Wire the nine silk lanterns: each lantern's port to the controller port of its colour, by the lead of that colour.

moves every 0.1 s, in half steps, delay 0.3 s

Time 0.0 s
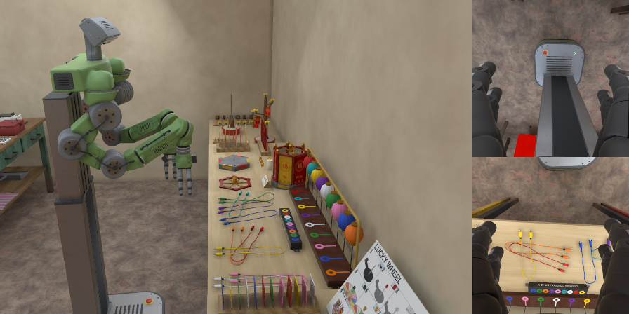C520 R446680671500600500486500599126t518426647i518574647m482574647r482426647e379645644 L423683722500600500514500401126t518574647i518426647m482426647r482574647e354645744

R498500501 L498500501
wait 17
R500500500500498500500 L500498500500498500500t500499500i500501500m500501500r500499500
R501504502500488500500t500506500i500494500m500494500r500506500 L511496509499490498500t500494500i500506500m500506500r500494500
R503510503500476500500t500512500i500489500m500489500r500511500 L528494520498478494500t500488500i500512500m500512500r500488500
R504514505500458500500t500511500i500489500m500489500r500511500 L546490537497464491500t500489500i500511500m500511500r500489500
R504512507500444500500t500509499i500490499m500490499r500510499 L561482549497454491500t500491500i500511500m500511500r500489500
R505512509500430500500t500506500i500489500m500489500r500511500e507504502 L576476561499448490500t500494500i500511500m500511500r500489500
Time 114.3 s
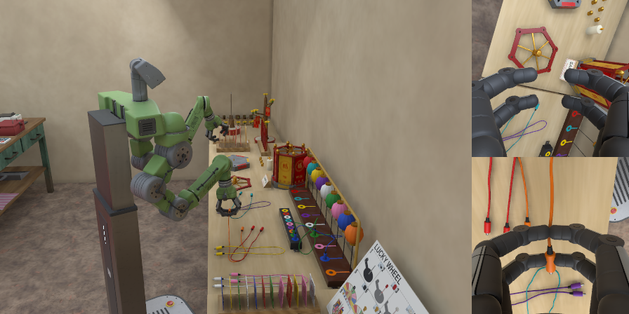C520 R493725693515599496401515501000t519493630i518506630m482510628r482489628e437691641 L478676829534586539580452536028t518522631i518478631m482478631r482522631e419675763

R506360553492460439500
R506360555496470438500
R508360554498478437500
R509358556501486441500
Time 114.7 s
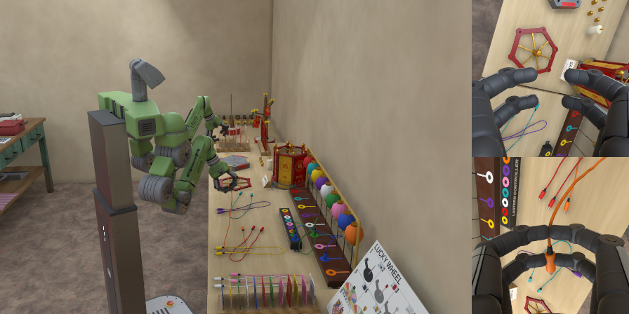C520 R495696703553585500420550468000t519493630i518506630m482510628r482489628e439686643 L478676829534586539580452536028t518522631i518478631m482478631r482522631e419674763

R509360556502496444500
R508360554501504447500
R507366551501510453500
R507382544502514461500
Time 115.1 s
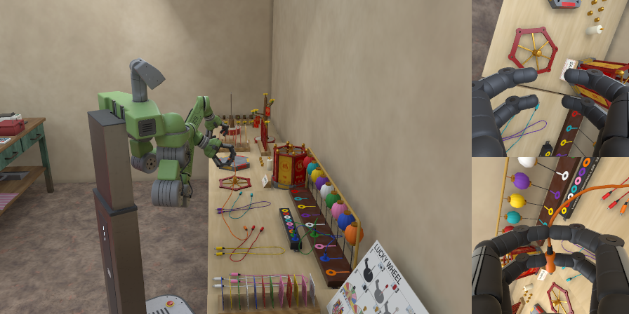C520 R497668714581558508450576458000t519493630i518505630m482510628r482489628e440684652 L478676829534586539580452536028t518522631i518478631m482478631r482522631e419674763

R508398535502516468500
R505416526500518475500
R505430520500518481500
R505436515499516485500
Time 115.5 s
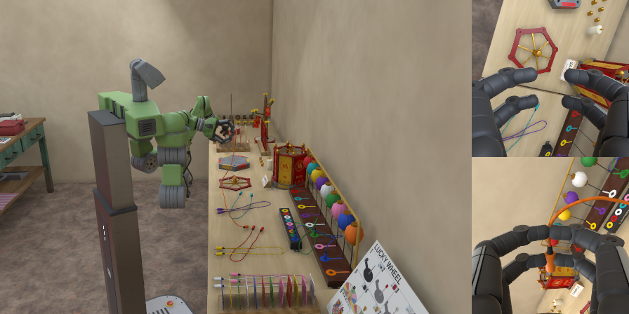C520 R499637725596526500476589462000t519493630i518505630m482510628r482489628e439677669 L478676829534586539580452536028t518522631i518478631m482478631r482522631e419674763

R505438513497514486500
R502438512497512486500
R502438512498510488500
R501438510499508490500
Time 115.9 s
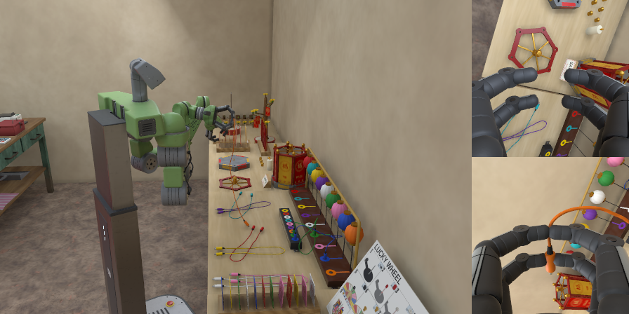C520 R500621730598514487482591463000t519493630i518505630m482510628r482489628e439669682 L478676829534586539580452536028t518522631i518478631m482478631r482522631e419674763

R501436508499506490500
R502432506499504490500
R501428504499504492500
R501426502498502494500
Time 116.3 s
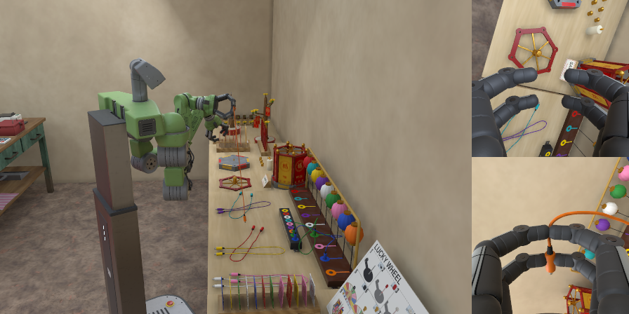C520 R501608733598506479487592463000t519493630i518506630m482510628r482489628e439661691 L478676829534586539580452536028t518522631i518478631m482478631r482522631e419674763

R501430502499500496500
R500442500
R499456496
R499476496
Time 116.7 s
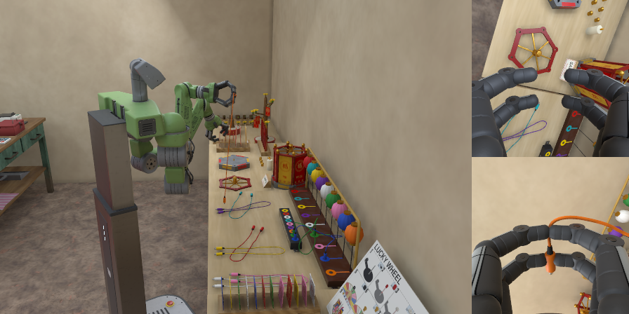C520 R501593734597501476490592462000t519493630i518506630m482510628r482489628e440651697 L478676829534586539580452536028t518522631i518478631m482478631r482522631e419674763

R499492496
hold
hold
hold
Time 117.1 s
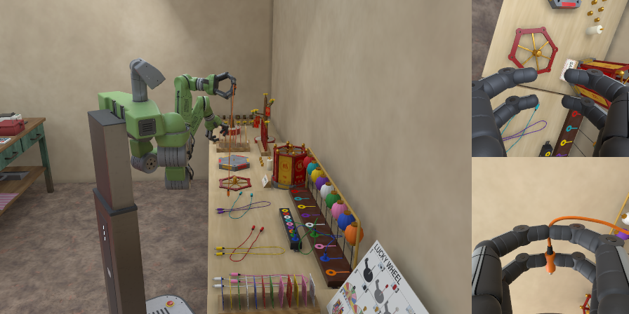C520 R501585735597500477491592462000t519493630i518506630m482510628r482489628e440645700 L478676829534586539580452536028t518522631i518478631m482478631r482522631e419674763

hold
hold
R498500494
hold
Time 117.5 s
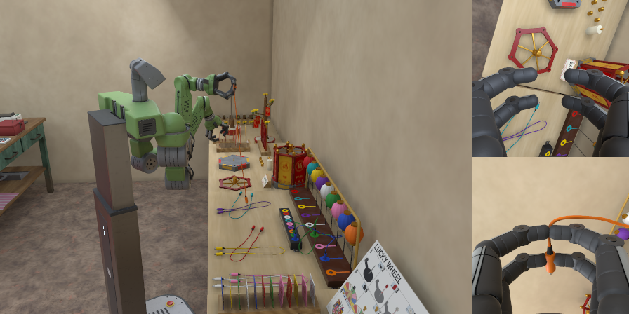C520 R501585734597500477491592462000t519493630i518506630m482510628r482489628e440645700 L478676829534586539580452536028t518522631i518478631m482478631r482522631e419674763

hold
hold
R499498496
hold
